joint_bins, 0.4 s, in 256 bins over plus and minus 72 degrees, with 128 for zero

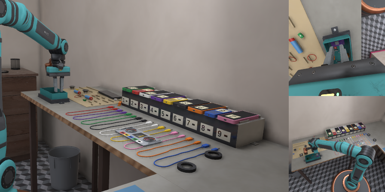R joints -63 -3 113 0 70 -48, 305 484 63, 0 -1 -100, -93 -36 0, 19. Camera 289 -1100 360, 29 94 -20, 96 -29 5

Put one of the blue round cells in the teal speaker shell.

129 139 112 128 132 176 145
